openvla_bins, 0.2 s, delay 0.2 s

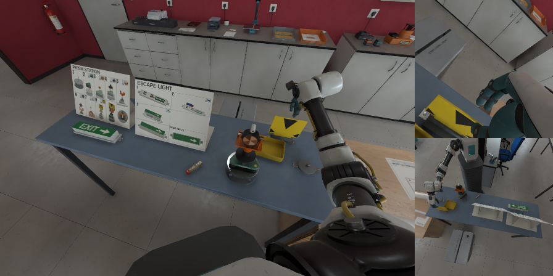R 404 -122 740, 1 67 74, 25 -72 65, 26, tips 15 26 124, 24 67 125, 6 68 125, -10 41 65, -21 39 59. Base. Camera 674, 0 -66 -75

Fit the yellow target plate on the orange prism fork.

128 128 128 128 128 129 70 128 128 128 128 128 128 128 128 128 128 128 128 128 128 128 128 128 128
